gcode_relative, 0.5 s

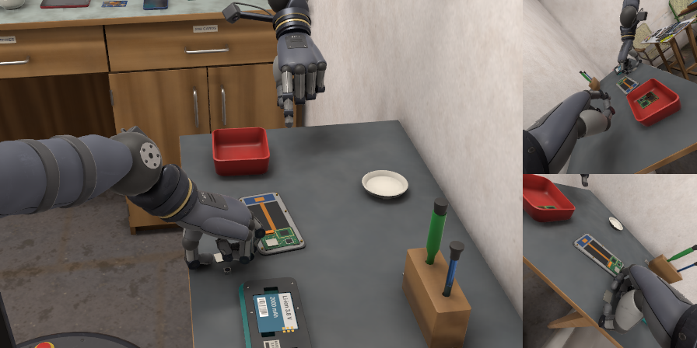R 408 -171 876, 3 1 -100, 92 39 3, 17, tips 17 24 106, 17 70 108, 6 43 75, -10 40 66, -21 39 59. L 488 131 939, 6 -34 -94, -17 92 -34, 0, tips 32 -78 94, 29 -110 121, 5 -41 64, -10 -38 59, -22 -37 55. Base. Camera 509 -868 1489, -6 83 -56, 100 7 -1

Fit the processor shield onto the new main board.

T1 G91 G1 X0.0 Y0.0 Z0.0 A0.0 B0.0 C0.0 S7.9
T1 M100 (thumb) 1.1 4.8 0.1
T1 M100 (index) 1.3 -9.3 0.0
